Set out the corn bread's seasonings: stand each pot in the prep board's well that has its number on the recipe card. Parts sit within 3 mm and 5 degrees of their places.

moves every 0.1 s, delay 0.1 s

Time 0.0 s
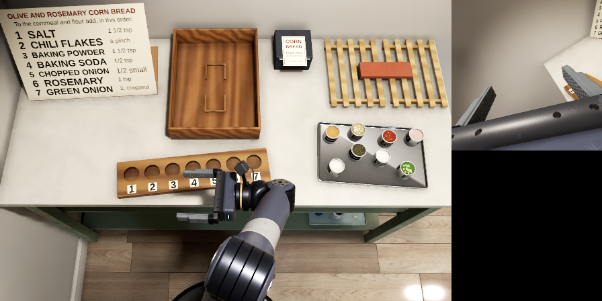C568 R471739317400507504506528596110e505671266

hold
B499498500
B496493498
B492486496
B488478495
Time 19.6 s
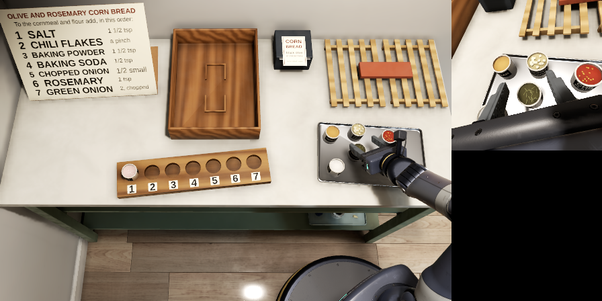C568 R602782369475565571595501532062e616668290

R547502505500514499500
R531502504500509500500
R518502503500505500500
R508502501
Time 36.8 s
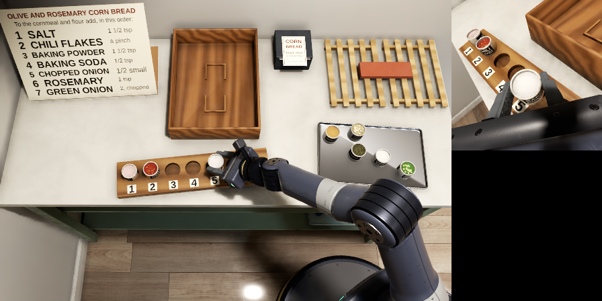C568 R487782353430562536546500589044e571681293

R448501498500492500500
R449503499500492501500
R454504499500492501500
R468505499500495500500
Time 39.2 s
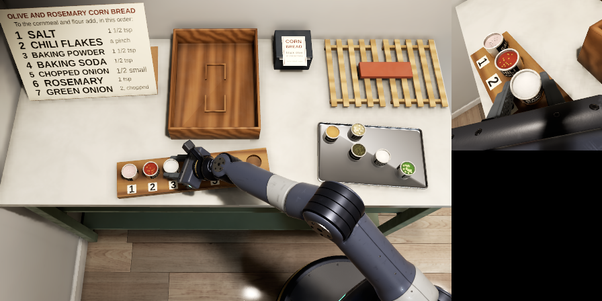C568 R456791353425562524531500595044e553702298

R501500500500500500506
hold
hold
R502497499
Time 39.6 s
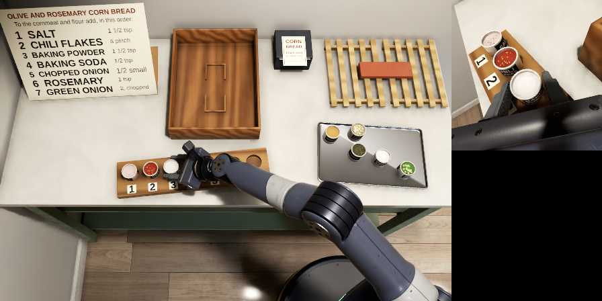C568 R456792353425562524531500595050e553703299

R502487499
R504475500
R517469500500501500500
R532472500500502500512
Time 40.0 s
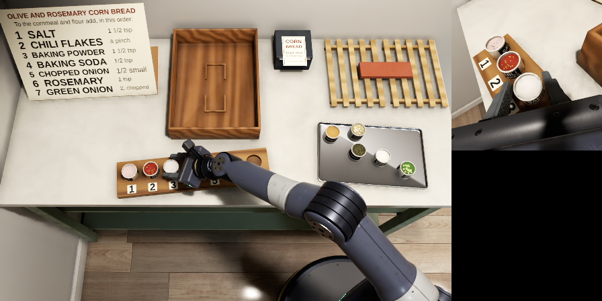C568 R457787353425562524531500595050e554699298

R545482500500503501500
R553493500500504501500
R557499501500505500500
R558500501500505500500
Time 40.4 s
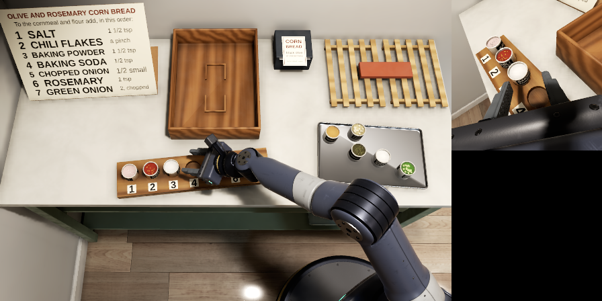C568 R474779353426561528535500594050e565687295

R558500500500505500500
R558499500500506500500
R558499501500507499500
R557500501500507499500
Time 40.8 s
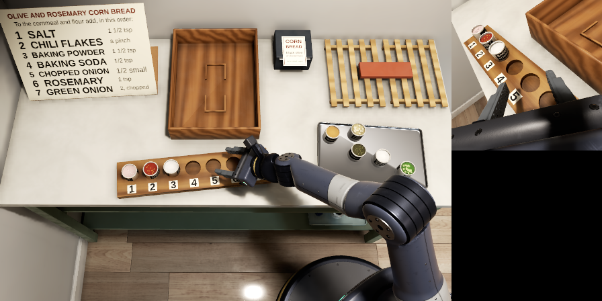C568 R499779353428561534543500590062e577678293

R557500501500507500500
R557500501500508500500
R557500501500508500500
R557500501500509500500
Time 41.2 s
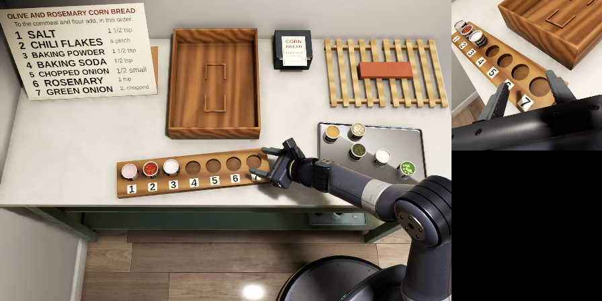C568 R524779354433561542553500585062e588672291

R559500502500510500500
R557500502500510500500
R556500502499511500500
R558500501499512499500
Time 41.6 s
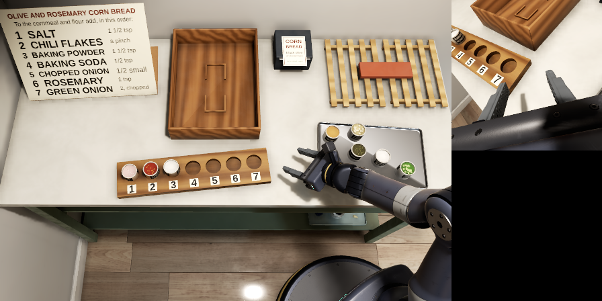C568 R549779354439561550564500577062e599668289

R558500501500512499500
R559500502500513500500
R559500502500514500500
R560501502500514499500
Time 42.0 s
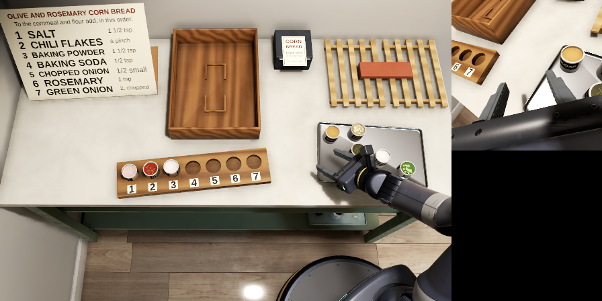C568 R574779355449562560577501564062e609666286

R558502502500514499500
R559502502500515500500
R557503501500515500500
R554505501500514499500
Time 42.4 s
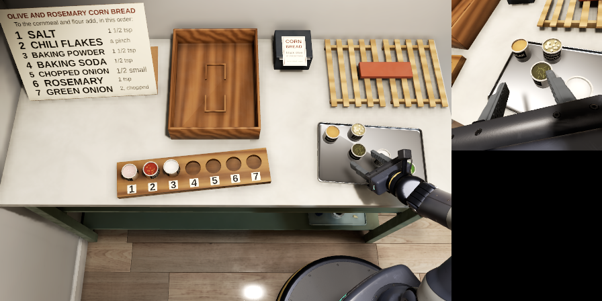C568 R600780355463562570589501546062e618665284

R539506502500510499500
R523506502500506500500
R510505501500503500500
R504503500
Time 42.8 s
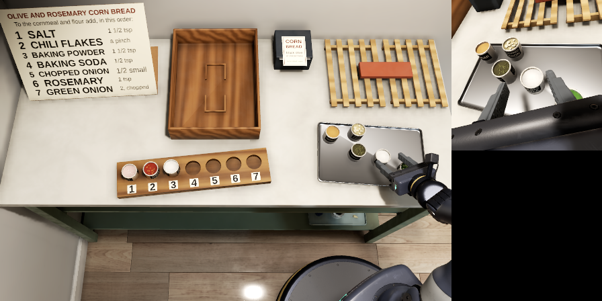C568 R617783355474562574595500533062e625666286

R501502500
hold
hold
hold
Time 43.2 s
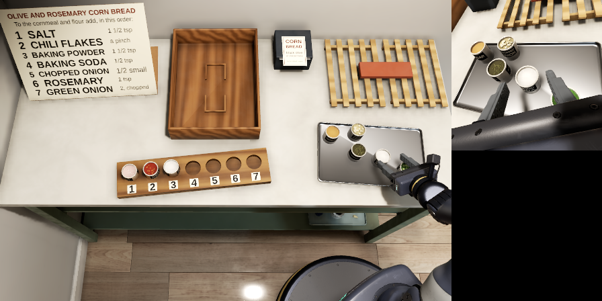C568 R618784355475562575595500531062e626667287

hold
R499500500
R498500500
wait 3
R498507504
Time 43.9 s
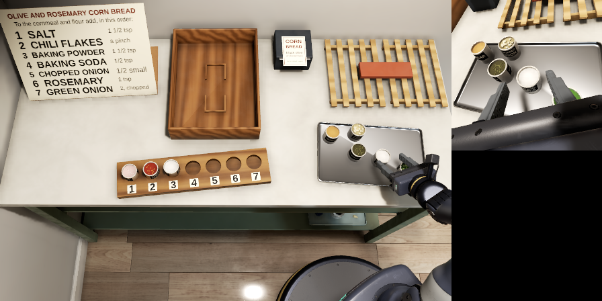C568 R618784356475562575595500532062e625667287

R497514509
R496516512
R496515512
R497513510
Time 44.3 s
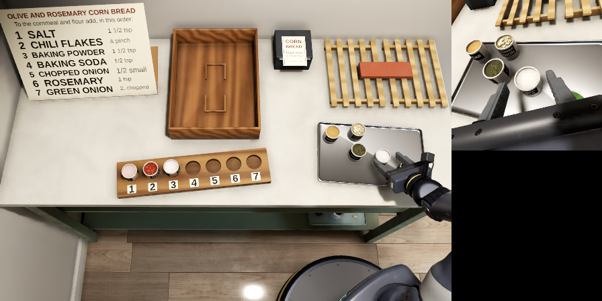C568 R617788359475562575595500531062e626671294

R498509507
R498505504
R499503502
R500502501
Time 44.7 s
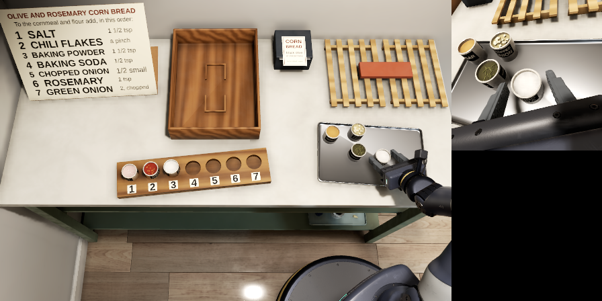C568 R616793362475562575595500532062e626674300

R500500500
hold
R500499499499500500472
R500500500
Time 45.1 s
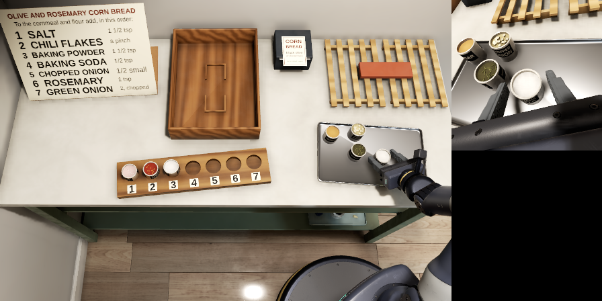C568 R615793363475562575595500532062e626675301

hold
hold
hold
hold
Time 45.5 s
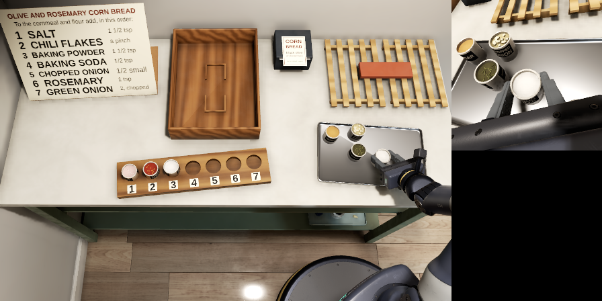C568 R615793363475562574595501532044e626674300

R500498499
R500487499
R497475500
R486466499500498500500
R473463498500495500500
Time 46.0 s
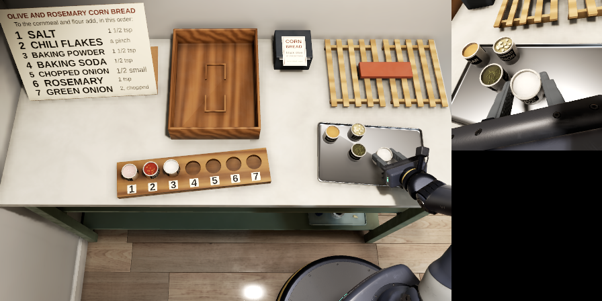C568 R615788363475562574595501532044e624671295

R458474497501492500500
R448488497501490500500
R443496498500489500500
R443499497500489500500
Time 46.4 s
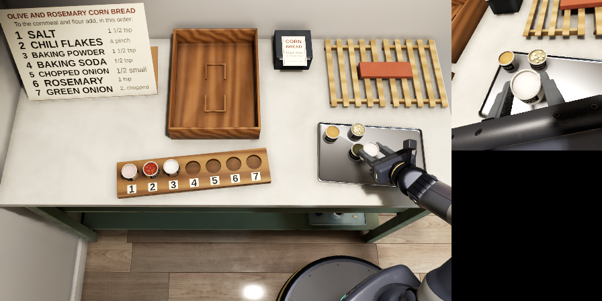C568 R598777362468562571591500541044e616665283

R442500496500489501500
R444500497500489501500
R444499497500489501500
R443499496500489500500
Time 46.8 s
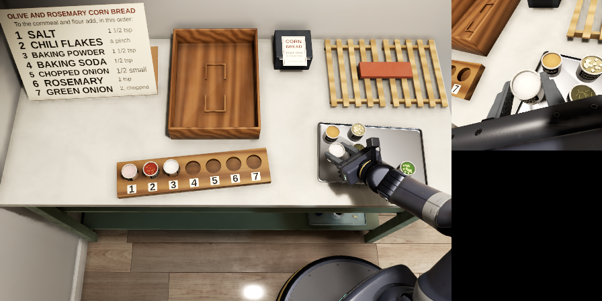C568 R573777361457562565583500555044e607665285

R443500496500489500500
R443499497501489501500
R444499496501489501500
R443499496500489500500
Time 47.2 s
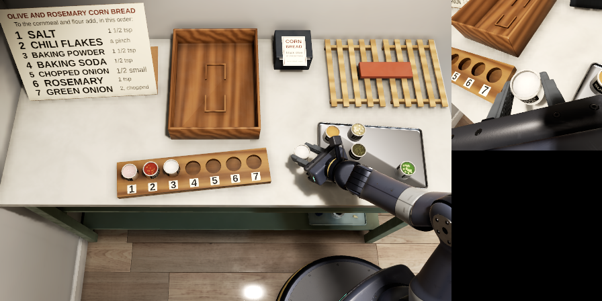C568 R549777359447562558573500568044e598668287

R445500496500489500500
R445499496500489501500
R445499496500489501500
R444500496500489500500
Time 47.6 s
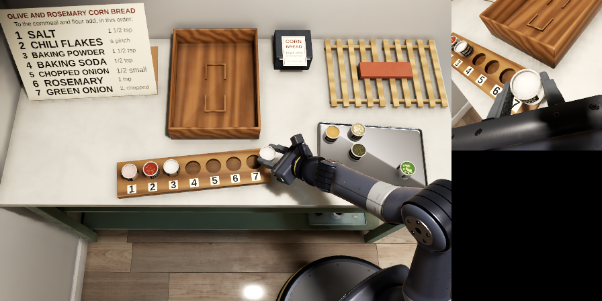C568 R524777358438562548561500579044e588671289

R446501496500489500500
R446502496500489500500
R445503496500489501500
R446505496500489501500
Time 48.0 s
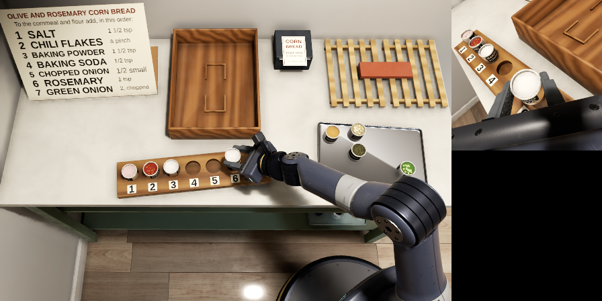C568 R499778356431562537547500588044e577678293

R449508496500490500500
R455510496500491500500
R469512497500494501500
R484512499500497501500
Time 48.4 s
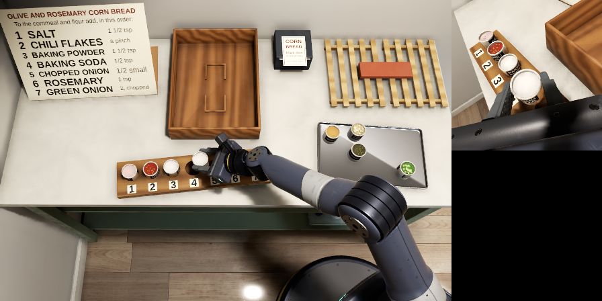C568 R476782354426562526533500594044e565688296

R495508500
R500504500500499500500
hold
hold
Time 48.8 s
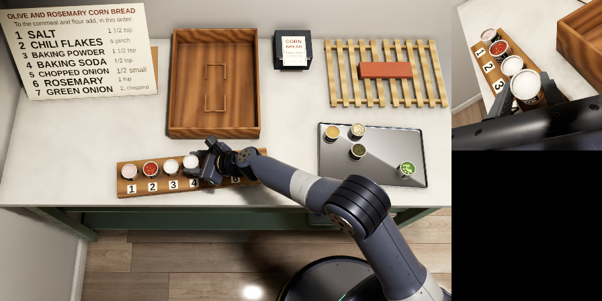C568 R471786354425562524530500595044e562692298

hold
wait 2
R503498499
hold
R502498500
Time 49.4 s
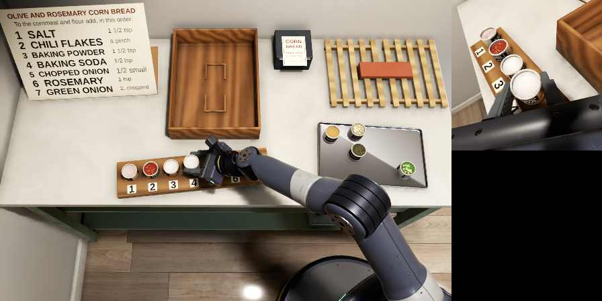C568 R472786354425562524530500595044e562692298

hold
hold
R501501499
R501504500
R501508500
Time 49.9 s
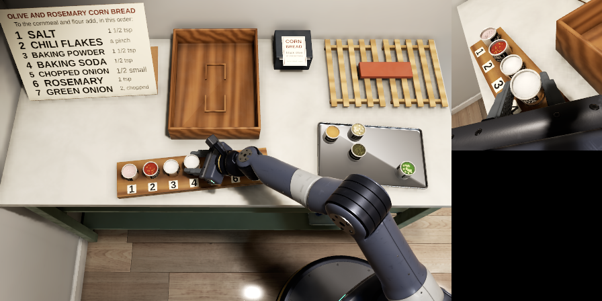C568 R472786354425562524530500595044e562692299

R501509500
R501509499
R501508499
R501505499
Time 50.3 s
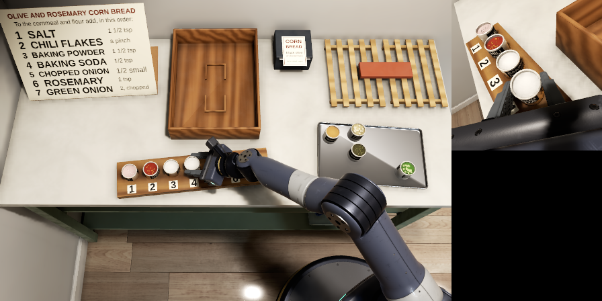C568 R472790354425562524530500595044e561695300

R501502500500500500510
R501500500500500500506
hold
hold
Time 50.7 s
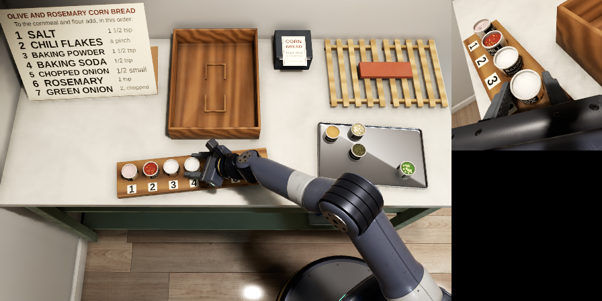C568 R472792354425562524530500595050e560696300

R502497499
R502487499
R503476500
R509470501500502500500
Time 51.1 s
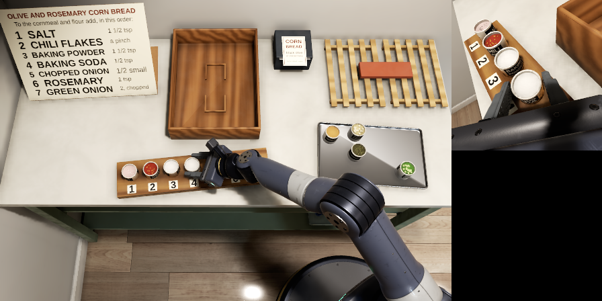C568 R472790354425562524530500595050e561694300

R520473503500504500512
R536483506500507500500
R550493510500509500500
R555498511500510500500
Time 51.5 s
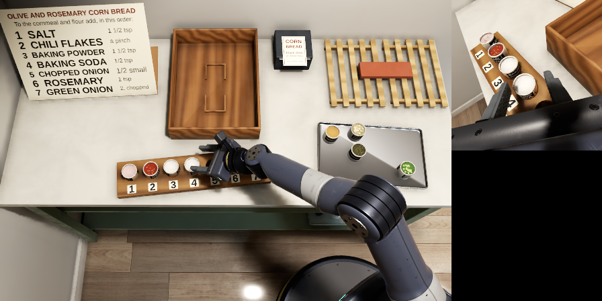C568 R480780356427562528536500593060e568686296

R556499510500511501500
R557500510500511500500
R556500510500511500500
R556499510500511500500
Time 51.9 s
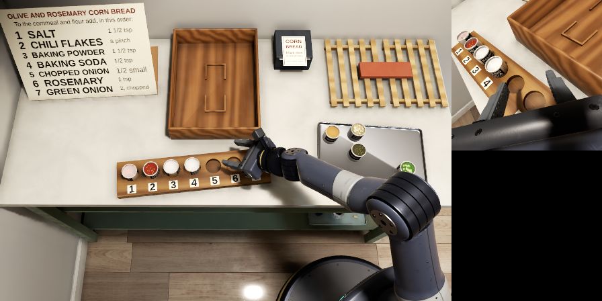C568 R505779360432562539550500586062e579678295

R556499510500511500500
R558499511500511499500
R556500510500511499500
R557500510500511500500
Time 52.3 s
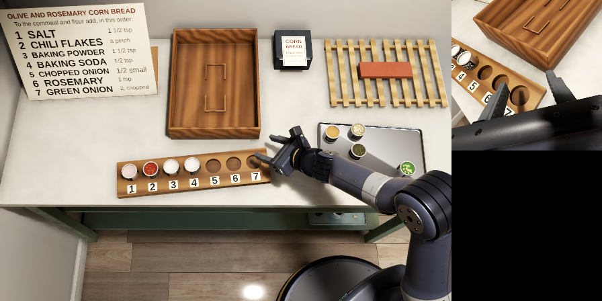C568 R529779365439562550564500577062e589673294

R556499510501511500500
R557500510500511500500
R557500510500511500500
R558500510500511499500
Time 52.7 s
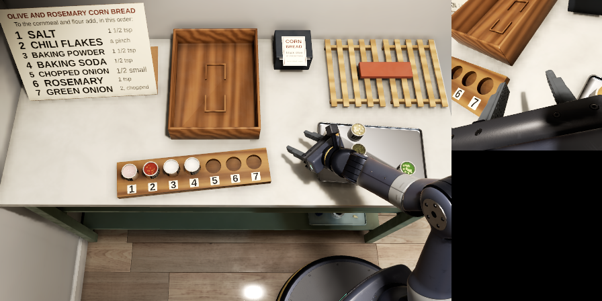C568 R554779369448562559576500566062e599671293

R558500510500511499500
R557501510500511500500
R557503509500512500500
R555504509500511500500
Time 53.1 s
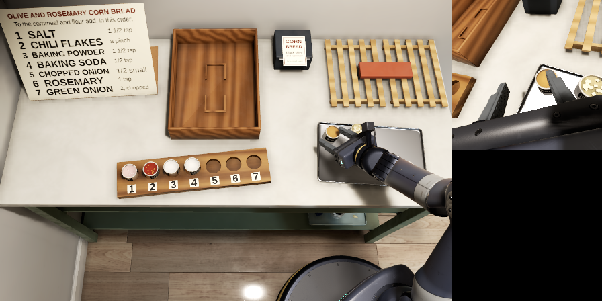C568 R579780373459562567585500552062e609670294

R551504509500510500500
R538505507500507499500
R522505504500504499500
R511505502500503500500
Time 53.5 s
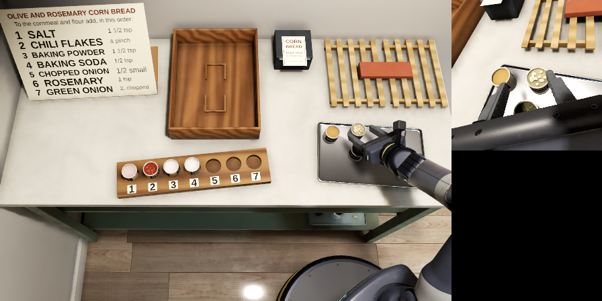C568 R600782377468562572592500540062e617671296

R504503500
R500501499
hold
hold
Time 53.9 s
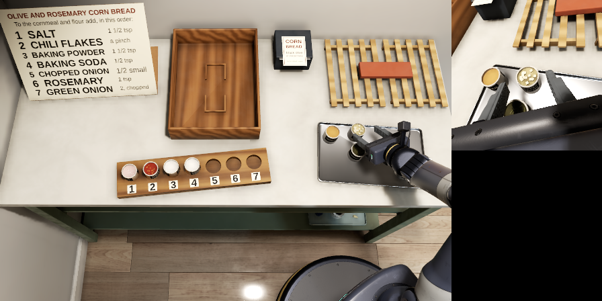C568 R603783377470562573593500538062e618671297

R500500500
R500501501
R498506504
R496511508
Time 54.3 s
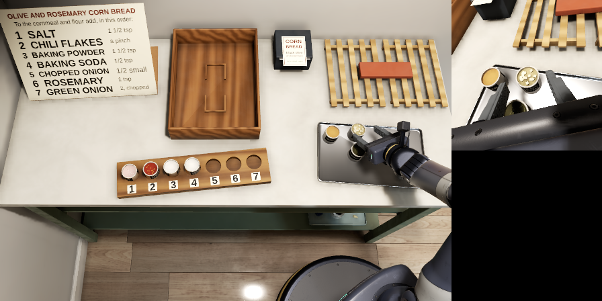C568 R602784378470562573593500538062e618672297

R495515511
R495515512
R496512509
R498508506
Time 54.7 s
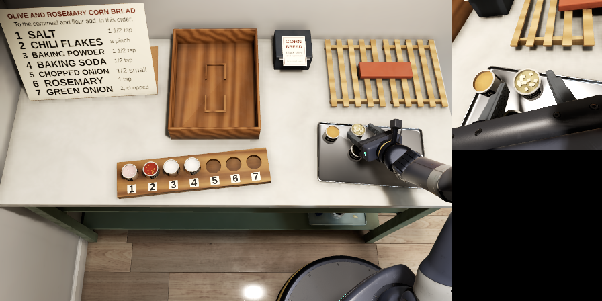C568 R600790383470562573593500538062e617676304

R499506504
R499503502
hold
hold
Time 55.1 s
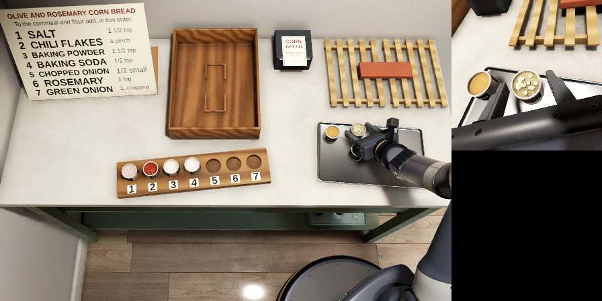C568 R599793384470562573593500538062e616679308

R501500500501500500472
hold
R500500499500500500500
R500499499
hold
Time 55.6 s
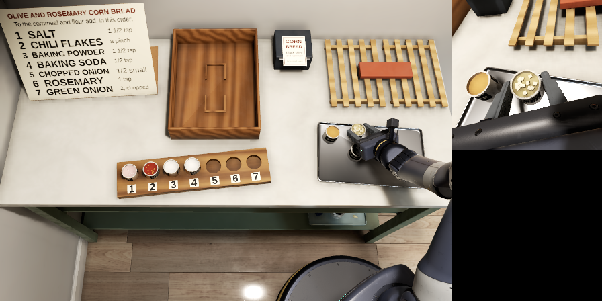C568 R600793384470562573593500538045e616679308

hold
R500497500
R500487499
R498476499
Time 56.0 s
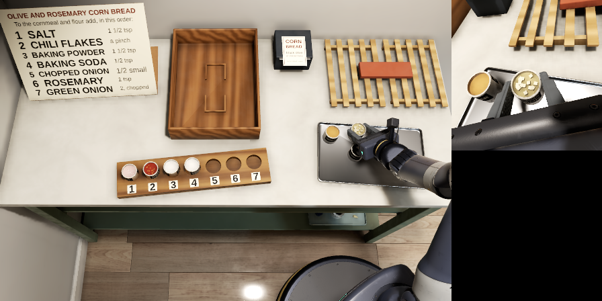C568 R600792384470562573593500538044e616679308

R488466496500498500500
R476464493500495500500
R461474490500492500500
R451488488500490500500
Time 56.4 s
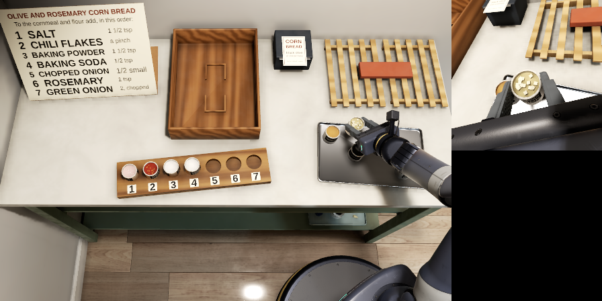C568 R592778382467562572591500542044e614671297

R446496487500489500500
R446499486500489500500
R445500485500489500500
R446500485500489501500
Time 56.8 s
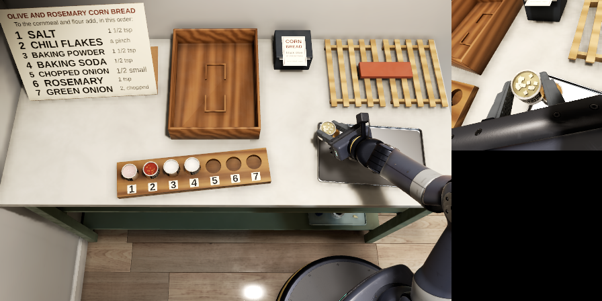C568 R569777377456562565583499556044e606670293

R446499486500489501500
R447499486500489500500
R446499485500489500500
R446499486500489501500
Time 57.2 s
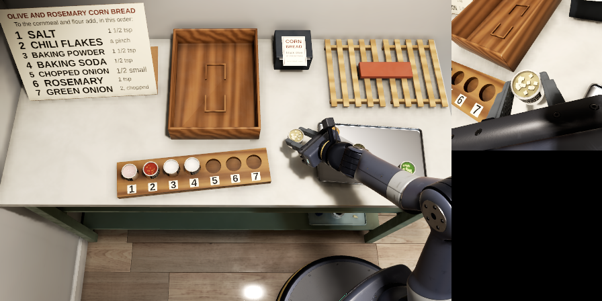C568 R545777371446562557573500569044e597671293

R447500486500489501500
R448500485500489500500
R447500485500489500500
R446500485500489501500
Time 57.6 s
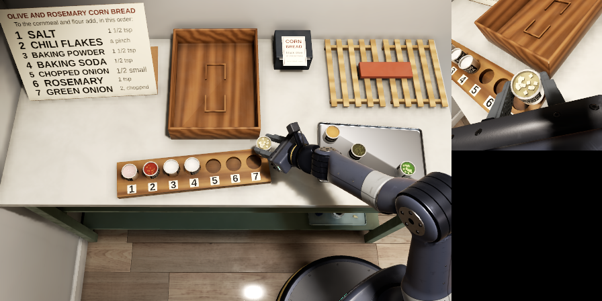C568 R521777365438562548561500580044e588673293

R448502486500489500500
R449504486500489500500
R451509486500490501500
R456513487500491501500
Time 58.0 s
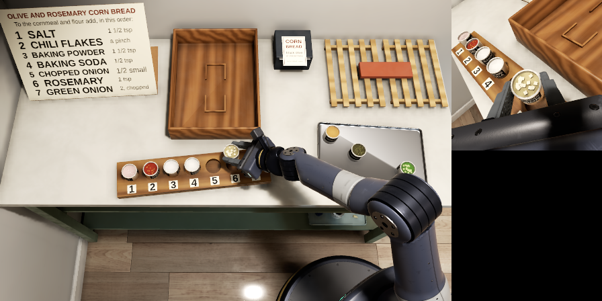C568 R498779359431562537547500588044e578678294

R471514492500494500500
R488512497
R498508499500499501500
R501505499
